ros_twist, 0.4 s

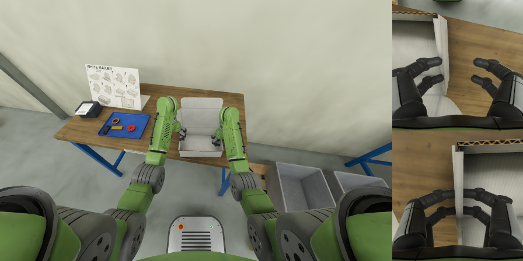R 544 -152 34, 1 0 -100, 2 100 0, 5, tips 18 -8 129, 18 13 129, -18 13 130, -18 -8 129. L 555 128 82, 0 0 -100, 2 100 0, 52, tips 18 34 134, 18 -34 134, -18 -34 134, -18 34 134. Base. Head 0 52. Camera 108 2 726, 62 0 -79, 0 -100 0

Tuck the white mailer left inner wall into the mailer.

right_twist: {linear: {x: -0.001, y: 0.007, z: 0.029}, angular: {x: 0.00, y: 0.00, z: 0.00}}
right_gripper: {position: 0.010}
right_thumb: {thumb_x: 0.000, thumb_y: -0.025, thumb_z: 0.010}
right_index: {index_x: 0.000, index_y: 0.038, index_z: 0.018}
right_middle: {middle_x: 0.000, middle_y: 0.041, middle_z: 0.018}
right_ring: {ring_x: 0.000, ring_y: -0.036, ring_z: 0.019}
left_twist: {linear: {x: -0.002, y: -0.003, z: -0.052}, angular: {x: 0.00, y: 0.00, z: 0.00}}
left_gripper: {position: 0.054}
left_thumb: {thumb_x: 0.000, thumb_y: 0.000, thumb_z: 0.000}
left_index: {index_x: 0.000, index_y: -0.003, index_z: 0.003}
left_middle: {middle_x: 0.000, middle_y: 0.000, middle_z: 0.000}
left_ring: {ring_x: 0.000, ring_y: 0.000, ring_z: 0.000}
cmd_vel: {linear: {x: 0.000, y: 0.000}, angular: {z: 0.000}}
head: {pan: 0.00, tilt: 0.00}
